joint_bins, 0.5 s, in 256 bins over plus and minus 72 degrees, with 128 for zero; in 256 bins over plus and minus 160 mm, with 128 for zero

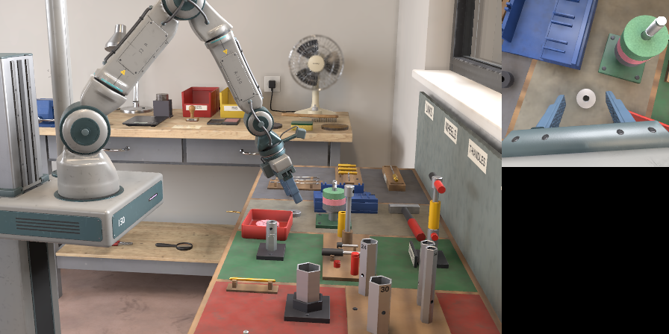R joints -28 34 -1 121 7 1 -7, 526 235 59, 38 18 -91, 45 -90 1, 66. Torso joints 564. Base. Camera 755 -1314 522, -21 95 -24, 98 22 0

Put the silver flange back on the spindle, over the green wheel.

130 136 130 128 127 120 128 133 128 128 128 128
